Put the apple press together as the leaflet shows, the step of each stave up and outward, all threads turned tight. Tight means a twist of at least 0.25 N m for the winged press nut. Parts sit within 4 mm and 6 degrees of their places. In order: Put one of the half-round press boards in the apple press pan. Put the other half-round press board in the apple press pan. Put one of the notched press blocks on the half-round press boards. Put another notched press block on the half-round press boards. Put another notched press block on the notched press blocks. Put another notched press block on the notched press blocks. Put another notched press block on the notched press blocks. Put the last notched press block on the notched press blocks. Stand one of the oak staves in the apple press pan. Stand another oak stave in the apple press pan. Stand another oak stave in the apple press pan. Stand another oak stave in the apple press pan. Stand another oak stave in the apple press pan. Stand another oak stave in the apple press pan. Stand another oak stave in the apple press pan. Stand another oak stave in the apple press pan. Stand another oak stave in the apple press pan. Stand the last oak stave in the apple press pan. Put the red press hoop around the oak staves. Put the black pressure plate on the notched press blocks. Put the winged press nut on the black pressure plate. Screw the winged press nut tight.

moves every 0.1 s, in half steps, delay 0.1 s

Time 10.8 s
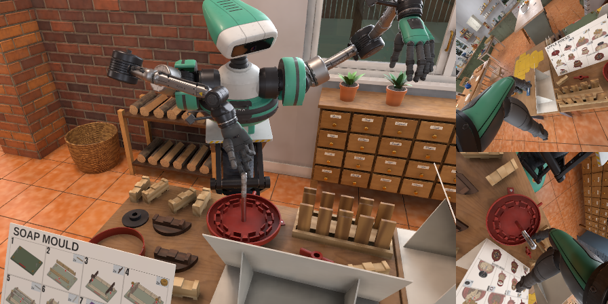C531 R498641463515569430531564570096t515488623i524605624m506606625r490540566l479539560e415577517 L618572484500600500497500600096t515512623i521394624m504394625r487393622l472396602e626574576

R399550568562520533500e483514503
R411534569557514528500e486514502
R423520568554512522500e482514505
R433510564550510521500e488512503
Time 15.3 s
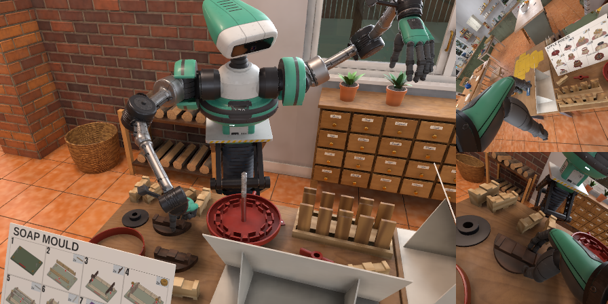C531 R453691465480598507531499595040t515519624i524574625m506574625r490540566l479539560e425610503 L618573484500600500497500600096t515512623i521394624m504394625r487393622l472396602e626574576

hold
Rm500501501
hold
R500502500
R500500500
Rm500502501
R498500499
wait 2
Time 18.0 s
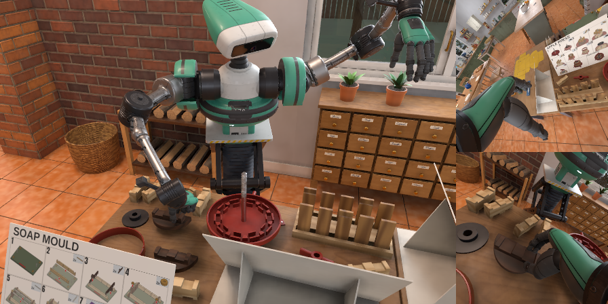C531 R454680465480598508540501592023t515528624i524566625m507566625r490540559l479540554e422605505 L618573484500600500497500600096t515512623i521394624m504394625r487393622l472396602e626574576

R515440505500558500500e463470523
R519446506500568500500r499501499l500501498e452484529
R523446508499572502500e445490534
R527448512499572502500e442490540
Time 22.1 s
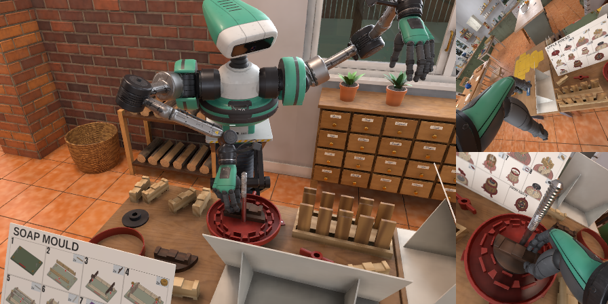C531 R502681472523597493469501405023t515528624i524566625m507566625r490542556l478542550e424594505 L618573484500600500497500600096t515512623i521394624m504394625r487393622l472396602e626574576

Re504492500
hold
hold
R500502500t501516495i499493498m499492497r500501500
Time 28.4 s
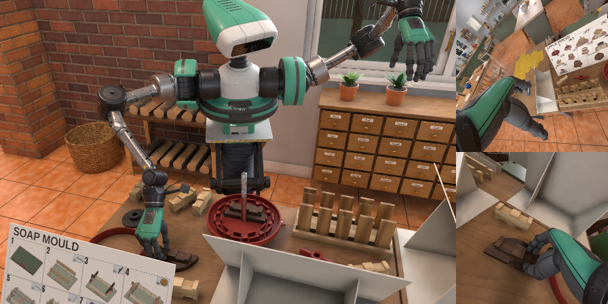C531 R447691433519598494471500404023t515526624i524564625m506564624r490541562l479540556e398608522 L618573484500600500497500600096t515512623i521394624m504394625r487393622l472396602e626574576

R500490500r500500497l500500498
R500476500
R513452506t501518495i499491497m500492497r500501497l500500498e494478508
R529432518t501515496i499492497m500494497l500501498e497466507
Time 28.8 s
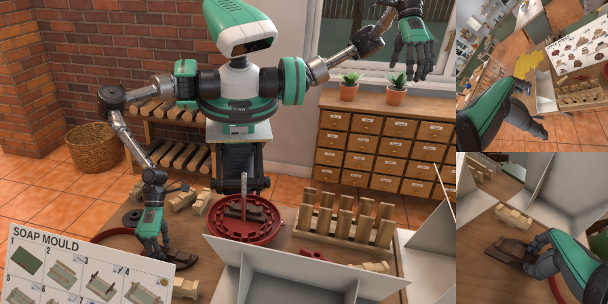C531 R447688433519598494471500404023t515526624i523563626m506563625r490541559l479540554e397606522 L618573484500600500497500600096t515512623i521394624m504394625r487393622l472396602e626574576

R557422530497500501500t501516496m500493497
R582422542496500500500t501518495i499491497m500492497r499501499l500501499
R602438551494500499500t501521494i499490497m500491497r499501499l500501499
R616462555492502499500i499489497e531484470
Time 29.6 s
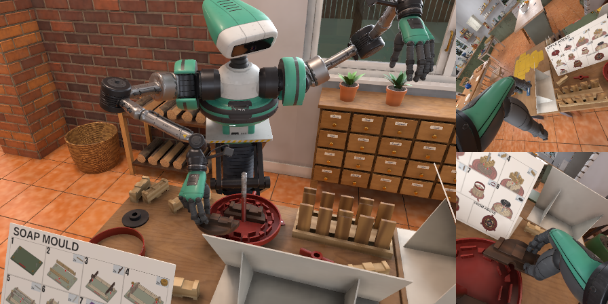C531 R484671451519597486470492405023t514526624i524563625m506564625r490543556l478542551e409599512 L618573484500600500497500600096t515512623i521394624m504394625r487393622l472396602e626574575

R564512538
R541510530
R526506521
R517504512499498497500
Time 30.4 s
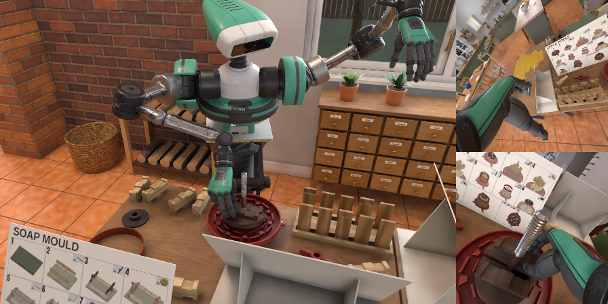C531 R498674459520597484470491405023t515526624i524563626m506563625r490543556l478542551e418601507 L618573484500600500497500600096t515512623i521394624m504394625r487393622l472396602e626574576

hold
R500502500500498500500
R499508497499496502500
R499512497
R500512500
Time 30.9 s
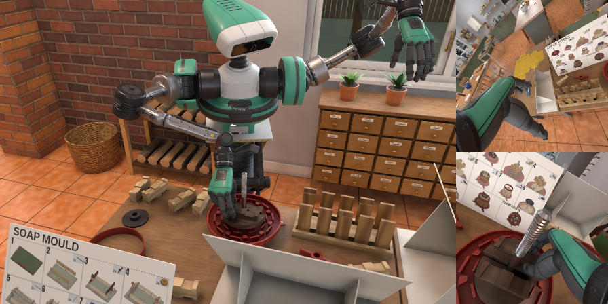C531 R498676459519597484471490405023t515526624i524563626m506563625r490543556l478542551e418602507 L618573484500600500497500600096t515512623i521394624m504394625r487393622l472396602e626574576

R499512502503500499500
R501512503505500498500
R500518500510500498500e501502498
R499524497515500496500e505502498
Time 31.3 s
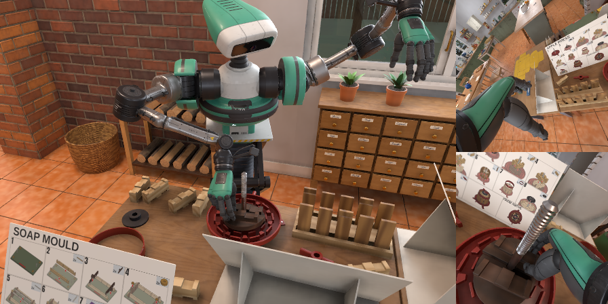C531 R498678459520597486471493405023t514526624i524564626m506564626r490543556l478542551e418602507 L618572484500600500497500600096t515512623i521394624m504394625r487393622l472396602e626574576

R501520498i498488496m499489495e498504499
hold
hold
hold
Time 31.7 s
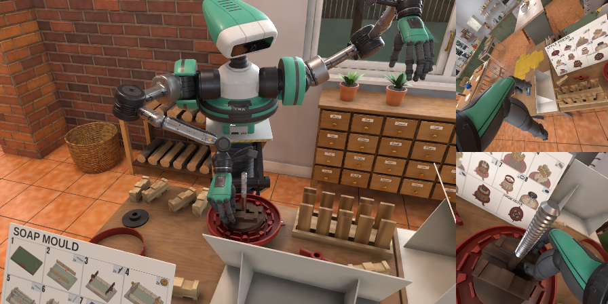C531 R498679459522597492471499404022t514527624i524564626m506565626r490543556l478542551e417602507 L618573484500600500497500600096t515512623i521394624m504394625r487393622l472396602e626574575

R501508503
R501500503
R502492501
R502488501
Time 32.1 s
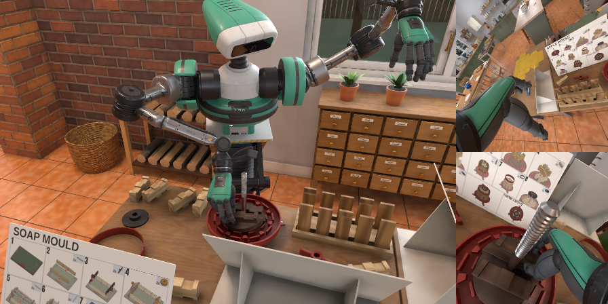C531 R498679459522597492471499404022t514527624i524564626m506565626r490543556l478542551e417602507 L618573484500600500497500600096t515512623i521394624m504394625r487393622l472396602e626574575

R501488503
Rt502521494i498489497m500490496
hold
hold
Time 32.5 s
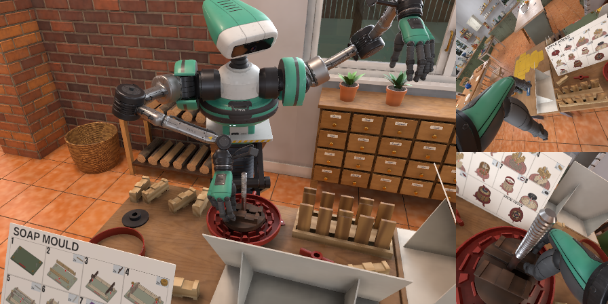C531 R498677459521597492471499404023t515527624i523564626m506564625r490543556l478542551e417602507 L618572484500600500497500600096t515512623i521394624m504394625r487393622l472396602e626574576

R501492503490500507500
R503484503482502511500
R503488503485502509500
R499498502
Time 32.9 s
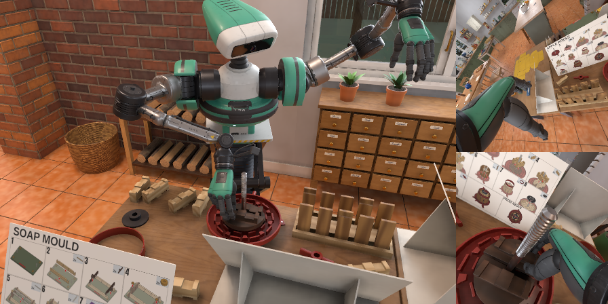C531 R498675459517597484470490405023t514527624i523564626m506564625r490543556l478542551e420601506 L618573484500600500497500600096t515512623i521394624m504394625r487393622l472396602e626574575

R497508501
R500512500
R502512501
R501512503503500497500
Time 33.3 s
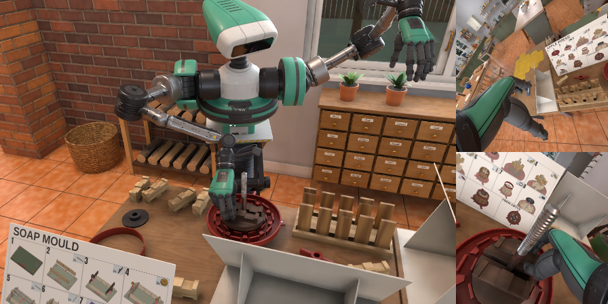C531 R498677459516597484470489405023t514526624i523564626m506564625r490543556l478542551e420602506 L618573484500600500497500600096t515512623i521394624m504394625r487393622l472396602e626574575

R498516499511500496500e502502501
R498520495515500496500
R498514495511500496500i499489496m500491497
hold
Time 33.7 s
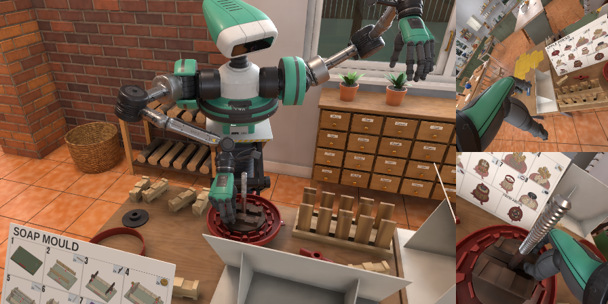C531 R498681459518598491470497405023t514527624i523564626m506564625r490543556l478542551e420603506 L618572484500600500497500600096t515512623i521394624m504394625r487393622l472396602e626574576

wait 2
Rt500511498i499495499m500496499
Rt500501500i499500500m500499500
Rt500499500i500501500m500501500
Rt500499500i500502500m500502500
Rt500498500i500502500m500502500
Rt500498500i500503500m500503500
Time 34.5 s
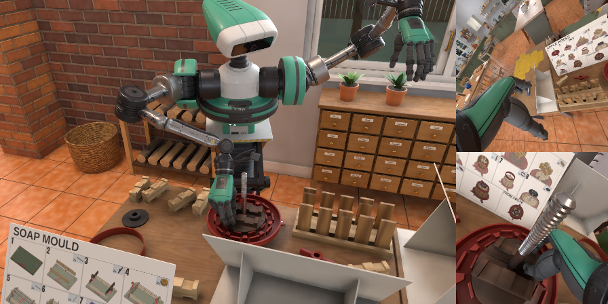C531 R498681459519598491470498405027t514524625i524566626m507566625r490543556l478542551e420603506 L618573484500600500497500600096t515512623i521394624m504394625r487393622l472396602e626574576

Rt500495500i500506500m500507500r500500503l500499501
Rt501495500m500508500r500499504l501498505
Rt501495500r500498507l500499504
Rm500501501l500499503
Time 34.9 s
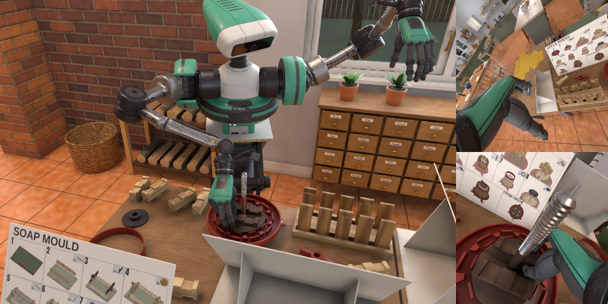C531 R498681459519598492470498405039t515519624i524572626m507574625r490541561l479540555e419603506 L618573484500600500497500600096t515512623i521394624m504394625r487393622l472396602e626574576

R500490500t500499500m500499501r500501503l500500502
R499472502t500502500m500499500r500500502
R497462501t500503500r500500502l500500502
R494466504
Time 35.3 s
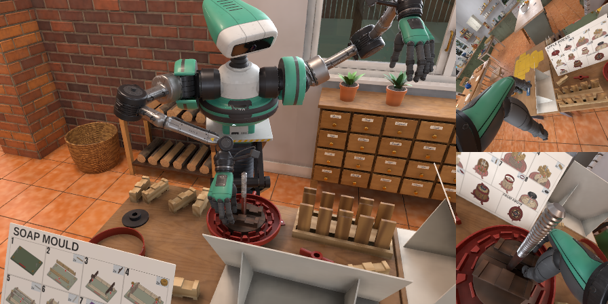C531 R498676459519598491470498405037t515520624i524572626m507573625r490541565l478540558e418601507 L618573484500600500497500600096t515512623i521394624m504394625r487393622l472396602e626574576

R476474513500496500500r500499501l500500502
R449482525501490498500r500499501e441488539
R417490537500478496500l501500501e398494574
R394496549500460489500e363514622
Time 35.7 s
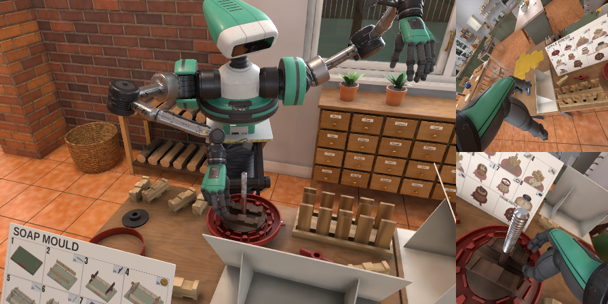C531 R489673464521598493477498403037t515521624i524572626m507573625r490540566l478540559e406599515 L618573484500600500497500600096t515512623i521394624m504394625r487393622l472396602e626574575

R389500555500448485500e360530658
R401506554502448486500
R412508548502450486500
R421512543504454486500
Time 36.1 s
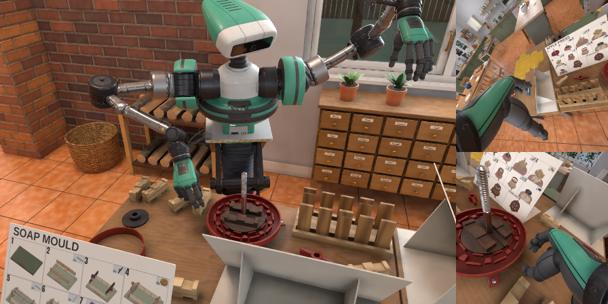C531 R469673475532595503513499401037t515521624i524572626m507573625r490540566l479540559e383606546 L618572484500600500497500600096t515512623i521394624m504394625r487393622l472396602e626574576

R425514539503456488500
R427514539505458489500
R424516542507456490500
R418516546509452489500
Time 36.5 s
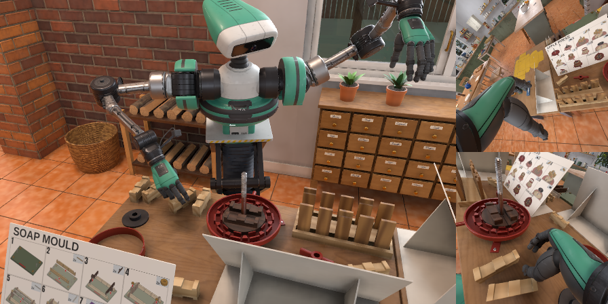C531 R454676484536592516542499409037t515521624i524572626m507573625r490540566l479540559e379614566 L618573484500600500497500600096t515512623i521394624m504394625r487393622l472396602e626574576

R413516551510448487500
R407516554512444488500
R400516560514442489500
R408516557513454491500
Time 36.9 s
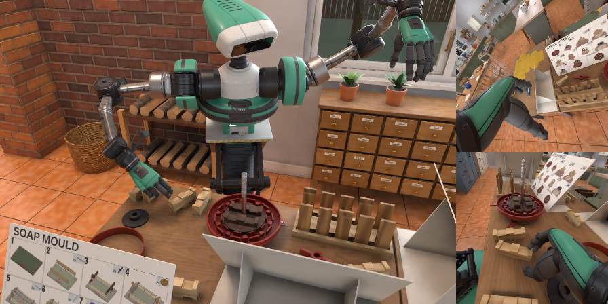C531 R435679496534587535572499431037t515521624i524572626m507573625r490540566l479540559e379616572 L618573484500600500497500600096t515512623i521394624m504394625r487393622l472396602e626574576

R426514547509470495500
R447510535
R465506524504494500500
R481504513
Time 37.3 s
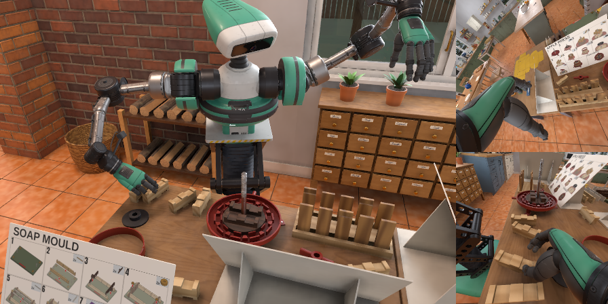C531 R423681504532585542580499440037t515521624i524572626m507573625r490540566l479540559e379617574 L618572484500600500497500600096t515512623i521394624m504394625r487393622l472396602e626574576

hold
R497500501
hold
Rt500501500i500498500m500499500
R502510501t500503500i500497500
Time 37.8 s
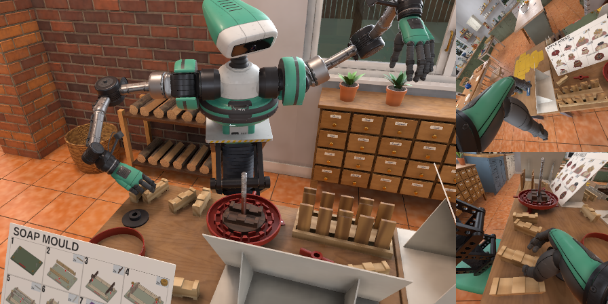C531 R422682504532585543581500441037t515521624i524572626m507573625r490540566l479540559e379617574 L618573484500600500497500600096t515512623i521394624m504394625r487393622l472396602e626574576

R504526500499500502500t500501500i500499500e497488488
R504534500t500501500m500499500
R502534501
R500522500
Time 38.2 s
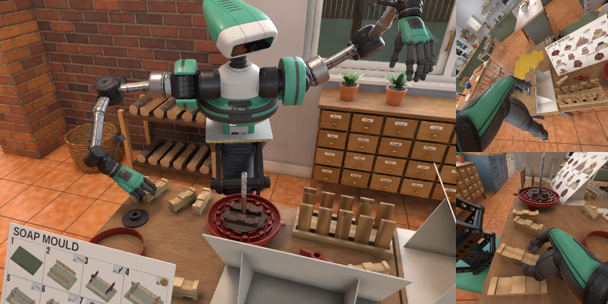C531 R423687505531585543581500441033t515523624i524571626m507571625r490540566l479540559e379615572 L618573484500600500497500600096t515512623i521394624m504394625r487393622l472396602e626574576

hold
hold
hold
hold
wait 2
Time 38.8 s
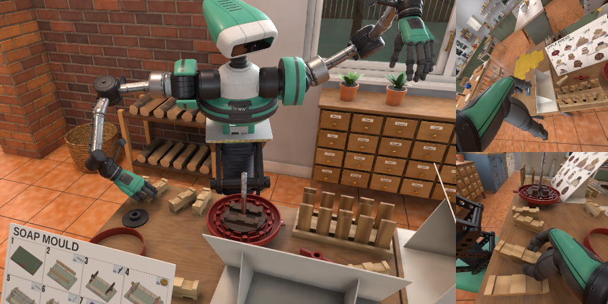C531 R423689504531585543581500441033t515523624i524571626m507571625r490540566l479540559e379615571 L618573484500600500497500600096t515512623i521394624m504394625r487393622l472396602e626574576

R501498498
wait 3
Rt500504500i500495500m500496500
Rt500505500i500494500m500495500
Rt500505500i500493500m500495500
Rt499500500m500495500
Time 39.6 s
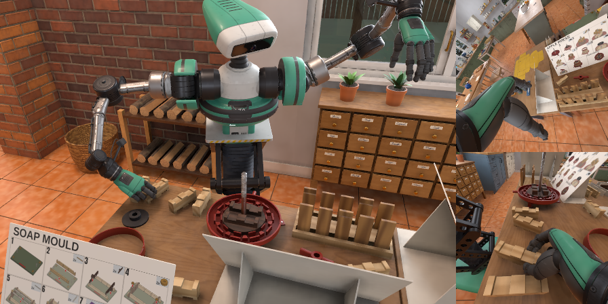C531 R423689504531585543581500441026t515526625i524566626m507567625r490540566l479540559e379615571 L618573484500600500497500600096t515512623i521394624m504394625r487393622l472396602e626574576

Rt500503499i500497499m500499500
Rt501512497i499494498m500497498r500500498l500500499
Rt502521494i499491497m499494497r500500497l500500497
Rt502523493i498489496m499491496r500500497
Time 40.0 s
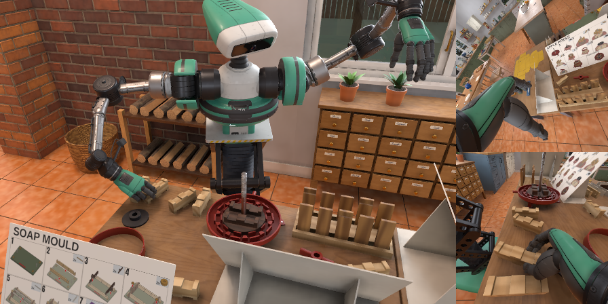C531 R423689504531585543581500441023t515527624i524565626m506566625r490540564l479540557e379615571 L618573484500600500497500600096t515512623i521394624m504394625r487393622l472396602e626574576

Ri498488496r500500497l501500498
R500498500r500500497l501501498
R500492500m500491497r500500497l501501498
R500482500r500500497l500500498
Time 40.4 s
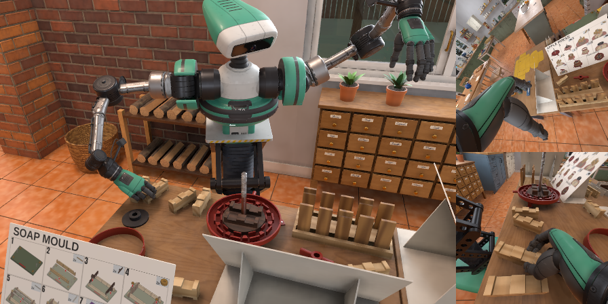C531 R423688504531585543581500441023t515527624i523565625m506565625r490540561l479540555e379615571 L618573484500600500497500600096t515512623i521394624m504394625r487393622l472396602e626574576

R505472498r500500497l500500498
R520464489
R539456476501498498500r500501498l500501498
R566450462503494499500
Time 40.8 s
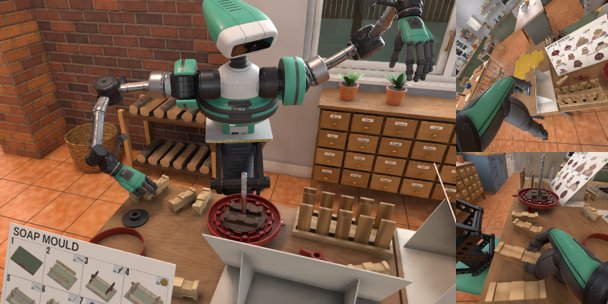C531 R426681502531585543581500441023t515527624i523565625m506565625r490540558l479541552e379615571 L618572484500600500497500600096t515512623i521394624m504394625r487393622l472396602e626574576

R587446449503490499500
R602450441503486499500r499501499l500501499
R606460436500482500500
R609472433501480498500e536468378
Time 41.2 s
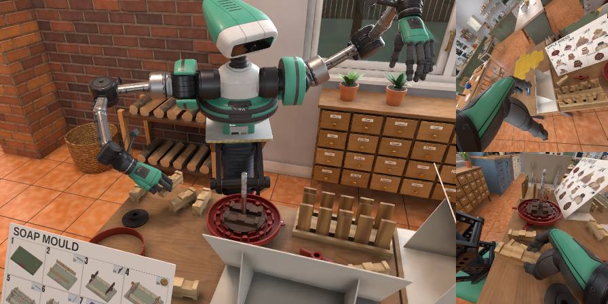C531 R446672490526584547586501449023t515527624i523565625m506565625r490541556l478542551e381610552 L618573484500600500497500600096t515512623i521394624m504394625r487393622l472396602e626574576

R612480432501480498500r500502499e551470374
R612484432501482498500e565474376
R614484433500482500500e574494386
R614482433500482500500e583506395
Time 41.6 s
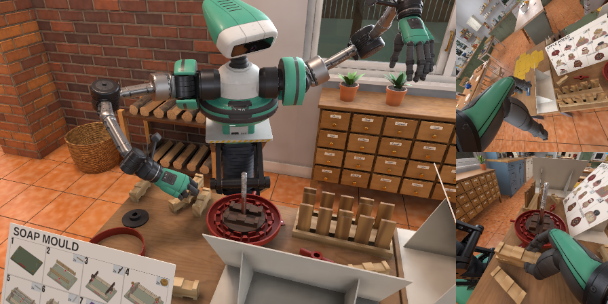C531 R468668477520583551593501462023t515527624i523565625m506565625r490543556l478542551e394605527 L618572484500600500497500600096t515512623i521394624m504394625r487393622l472396602e626573576

R610486436501486498500e586520407
R603490437501492498500e585526424
R589498444e577532441
R570504457
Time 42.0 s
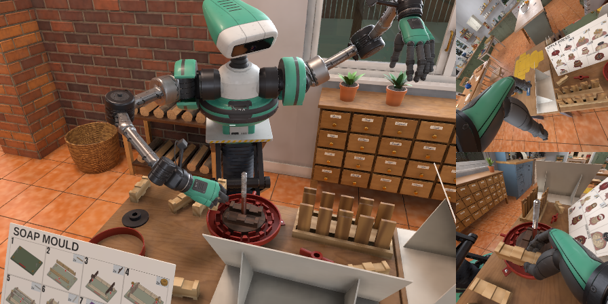C531 R489666464516583554595501470023t515527624i523565625m506565625r490543556l478542551e412610510 L618573484500600500497500600096t515512623i521394624m504394625r487393622l472396602e626574576

R548508471
R529506480
R519506487
R514504489
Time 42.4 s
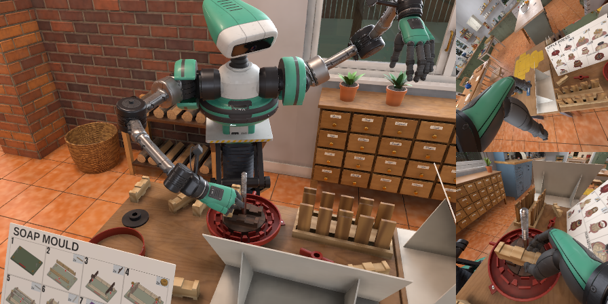C531 R497667459516583553595501469023t515527624i523565625m506565625r490543556l478542551e419613506 L618573484500600500497500600096t515512623i521394624m504394625r487393622l472396602e626574576

R510504492
hold
hold
hold
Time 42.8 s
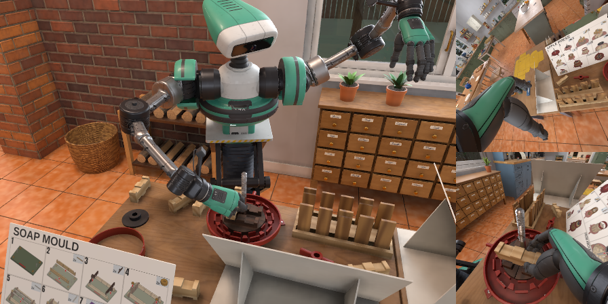C531 R499668458516583553595501469023t515527624i523565625m506565625r490543556l478542551e421613505 L618573484500600500497500600096t515512623i521394624m504394625r487393622l472396602e626574576

hold
R500504500498502499500
R501512498497504501500
R500516500499504502500
R500516500t504522494
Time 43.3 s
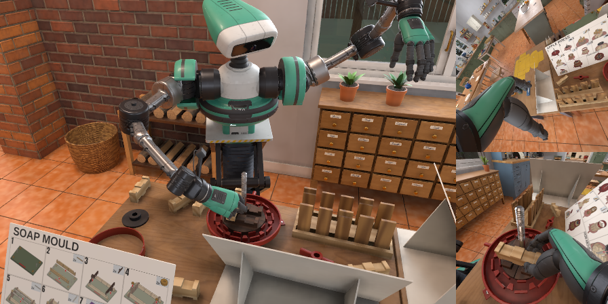C531 R499670458517584552594501467023t515527624i523565625m506565625r490543556l478542551e420614505 L618573484500600500497500600096t515512623i521394624m504394625r487393622l472396602e626574576

R499516502
R500516500
R500510500
hold
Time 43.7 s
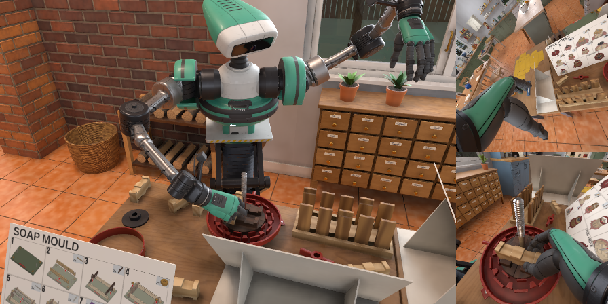C531 R499673458517584552594501467023t516528625i523565625m507565625r490543556l478542551e421616505 L618573484500600500497500600096t515512623i521394624m504394625r487393622l472396602e626574576

hold
Rt501511497i499494498m500495498
Rt500499500i500499500m500499500
Ri500501500m500501500
Rt500499500i500502500m500502500
Rt500499500i500502500m500503500
Rt500498500i500503500m500503500
Rt500495500i500505500m500504500r500499504l500498503
Rt500496500l500499503
